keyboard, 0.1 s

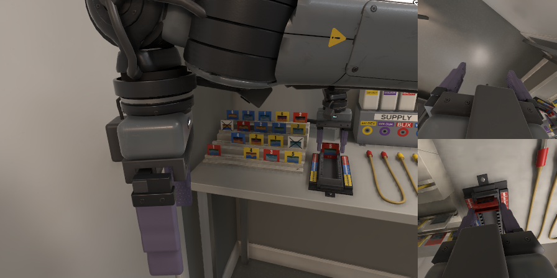R 366 344 812, 0 100 0, 93 0 -38, 56. L -48 176 240, 0 100 0, 2 0 100, 94. Base. Camera 397, -2 34 94, 100 6 0

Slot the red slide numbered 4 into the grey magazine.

R> r13 w1
